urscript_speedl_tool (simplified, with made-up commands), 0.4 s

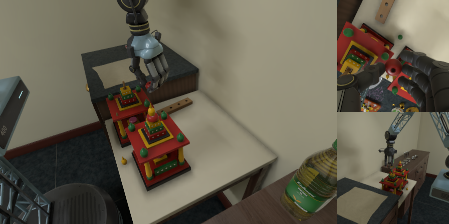R -93 337 589, 2 100 1, 84 -1 -54, 31, tips 0 -26 176, 30 23 177, 0 28 178, -30 22 177. Base. Camera 1364, -4 63 77, 100 7 0

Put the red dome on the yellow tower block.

speedl(in_tool([-0.044, -0.186, -0.100, 0.00, 0.01, 0.07]), a=5)
rq_move(228)
set_thumb([0.000, 0.000, 0.000])
set_index([0.000, 0.000, 0.000])
set_middle([0.000, 0.000, 0.000])
set_ring([0.000, 0.000, 0.000])
set_base([0.000, 0.000, 0.000])
